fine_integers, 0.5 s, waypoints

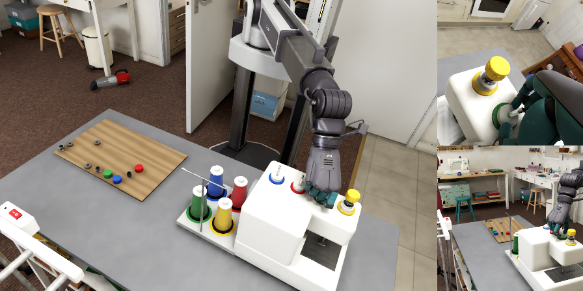R 632 484 225, -12 -4 -99, 86 50 -12, 7, tips 18 27 105, 18 67 105, 7 33 71, -8 29 65, -17 30 57. Base. Camera 1201 523 798, -65 -39 -65, -56 82 6
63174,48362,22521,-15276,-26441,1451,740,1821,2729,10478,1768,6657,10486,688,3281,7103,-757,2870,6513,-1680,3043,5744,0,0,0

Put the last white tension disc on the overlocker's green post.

63162,48385,22325,-15170,-26521,1462,437,1818,2839,10445,1764,6580,10493,686,3280,7088,-805,2902,6430,-1612,3050,5811,-4,-4,-1
